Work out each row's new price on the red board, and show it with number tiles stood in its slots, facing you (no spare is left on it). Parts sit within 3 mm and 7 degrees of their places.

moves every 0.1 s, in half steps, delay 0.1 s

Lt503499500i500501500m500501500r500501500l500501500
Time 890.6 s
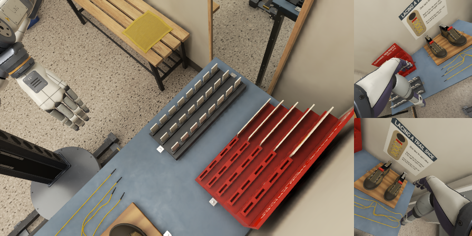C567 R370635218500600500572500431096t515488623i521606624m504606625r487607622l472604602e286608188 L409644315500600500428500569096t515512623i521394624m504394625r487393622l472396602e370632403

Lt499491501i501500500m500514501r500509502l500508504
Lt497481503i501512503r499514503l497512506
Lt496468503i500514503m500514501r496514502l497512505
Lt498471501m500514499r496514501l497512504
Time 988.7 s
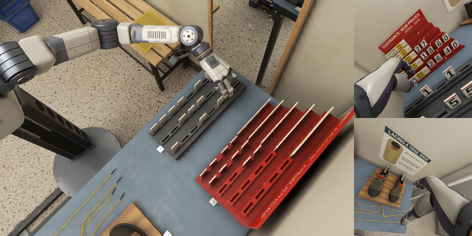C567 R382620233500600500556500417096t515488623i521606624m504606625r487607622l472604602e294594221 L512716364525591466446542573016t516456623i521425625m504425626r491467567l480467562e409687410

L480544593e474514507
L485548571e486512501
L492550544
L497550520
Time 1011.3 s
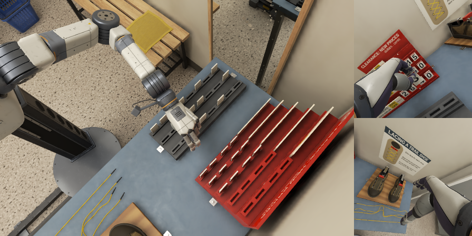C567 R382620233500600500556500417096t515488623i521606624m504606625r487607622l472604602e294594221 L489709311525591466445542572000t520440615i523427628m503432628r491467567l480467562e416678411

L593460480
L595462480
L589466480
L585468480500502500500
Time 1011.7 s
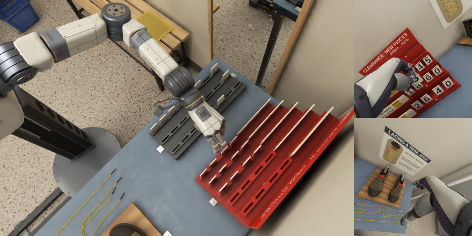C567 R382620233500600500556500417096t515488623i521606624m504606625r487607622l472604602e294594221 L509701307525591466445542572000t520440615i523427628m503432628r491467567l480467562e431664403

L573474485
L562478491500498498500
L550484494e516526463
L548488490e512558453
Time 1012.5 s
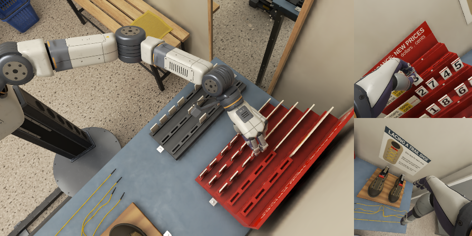C567 R382620233500600500556500417096t515488623i521606624m504606625r487607622l472604602e294594221 L534694302525591466446542572000t520440615i523427628m503432628r491467567l480467562e441670383

L547500482
L530506491
L516506495
L506504500
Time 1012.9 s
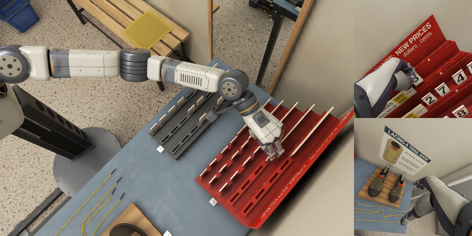C567 R382620233500600500556500417096t515488623i521606624m504606625r487607622l472604602e294594221 L543695298525591466446542573000t520440615i523427628m503432628r491467567l480467562e445672364

L502502500
hold
hold
L500500500502500500500
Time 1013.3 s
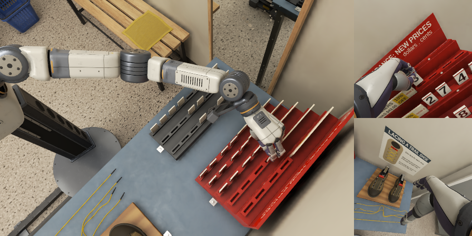C567 R382620233500600500556500417096t515488623i521606624m504606625r487607622l472604602e294594221 L543696298525591466446542572000t520440615i523427628m503432628r491467567l480467562e445672364

L502502500504504504500
L502504498506506508500
L502508498
L500510500502502502500
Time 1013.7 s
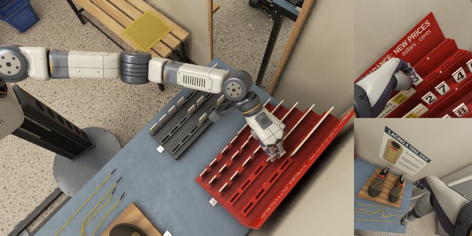C567 R382620233500600500556500417096t515488623i521606624m504606625r487607622l472604602e294594221 L543697298521592468446538575000t520440615i523427628m503432628r491467567l480467562e446670361

L500510500
L500510500
L500512500
L500512500
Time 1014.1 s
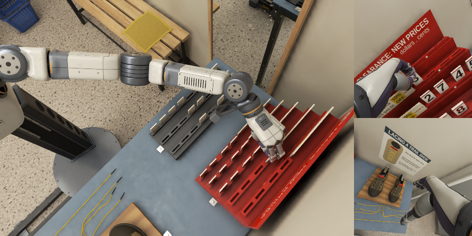C567 R382620233500600500556500417096t515488623i521606624m504606625r487607622l472604602e294594221 L543698298521593468447538576000t520440615i523427628m503432628r491467567l480467562e446670360

L500510500
L500506500
hold
hold
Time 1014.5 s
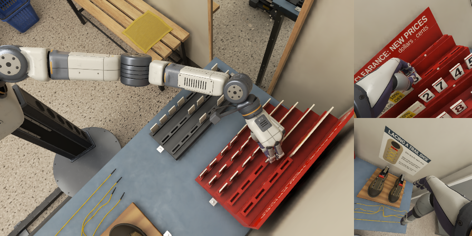C567 R382620233500600500556500417096t515488623i521606624m504606625r487607622l472604602e294594221 L543700298521593468447538576000t520440615i523427628m503432628r491467567l480467562e446671360

Lt497511506i498497500m500497500
hold
Lt497511506
Lt498512505i499498500m500497500
Lt498508503i500498499m500497499
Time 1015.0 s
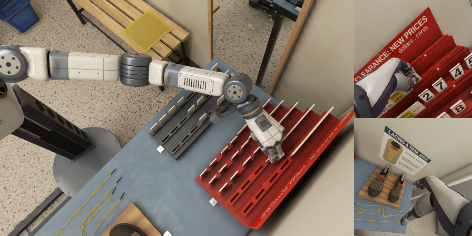C567 R382620233500600500556500417096t515488623i521606624m504606625r487607622l472604602e294594221 L543700298521593468447538576008t517450620i521424628m503429628r491467567l480467562e446671360

Lt499505502i500498500
Li500498499m501497499
Li500498500
Li500498499m500497499
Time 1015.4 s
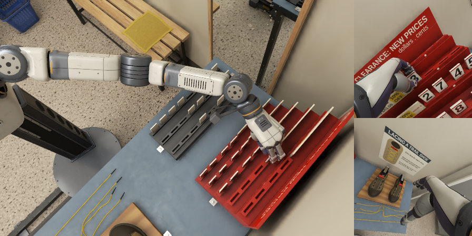C567 R382620233500600500556500417096t515488623i521606624m504606625r487607622l472604602e294594221 L543700298521593468447538576018t516457623i521422628m504426627r491467567l480467562e446671360

hold
Lm500499499
Li500501500m500501499
hold
L500488500
L500476500
L496466504
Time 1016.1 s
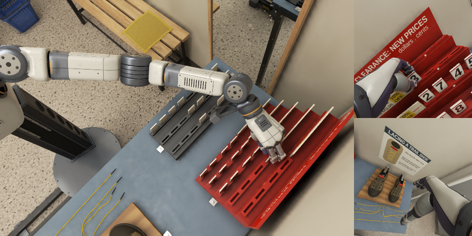C567 R382620233500600500556500417096t515488623i521606624m504606625r487607622l472604602e294594221 L543699298521593468447538576019t516457623i521421627m504425625r491467567l480467562e446670360

L488466509
L467478528
L446494542498500500500
L432508549
